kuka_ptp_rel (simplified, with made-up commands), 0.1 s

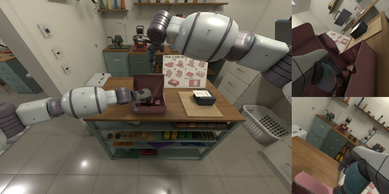R joints 126 33 -83 99 56 -82 67, 841 -34 1120, 13 -1 -99, 99 0 13, 50, tips 21 23 153, 30 93 154, 6 94 154. L joints 101 43 -88 109 31 -33 35, 774 -9 868, 41 -16 -90, -55 75 -38, 0, tips 19 -59 150, 31 -65 155, 6 -64 154. Torso joints 403. Base. Head 0 40. Camera 230 1 1364, 77 0 -64, 0 -100 0

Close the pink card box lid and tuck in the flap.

R: PTP_REL {A1 -0.09, A2 -0.09, A3 -0.04, A4 -0.19, A5 -0.08, A6 0.11, A7 -0.05}
R: GRIP(49.8)
L: PTP_REL {A1 0.64, A2 0.17, A3 -0.02, A4 0.32, A5 0.77, A6 -0.26, A7 -0.22}
L: GRIP(0.5)
L: SET_thumb({thumb_x 0.6, thumb_y -2.1, thumb_z -1.0})
L: SET_index({index_x -0.5, index_y 1.7, index_z -0.7})
L: SET_middle({middle_x 0.1, middle_y 1.0, middle_z -0.4})
